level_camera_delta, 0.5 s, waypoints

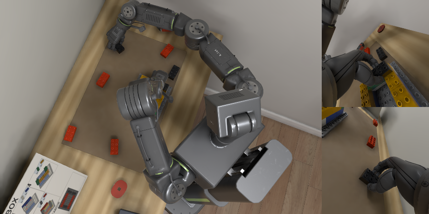R -70 1318 664, 0 100 0, -72 0 -69, 27, tips 13 18 104, 19 58 105, 5 58 105, -8 33 50, -18 33 45. L 125 1272 467, 0 100 0, -39 0 -92, 25, tips 13 -19 104, 21 -56 105, 9 -57 104, -9 -36 47, -18 -35 43. Base. Camera 1346, 9 96 27, 100 -10 0

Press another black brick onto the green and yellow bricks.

R500500500500500500485t502514496i499493499m500494498r499501498l500502498 L501517499500500500485t505457477i497522492m496521490r500500500l500500500 B500500500
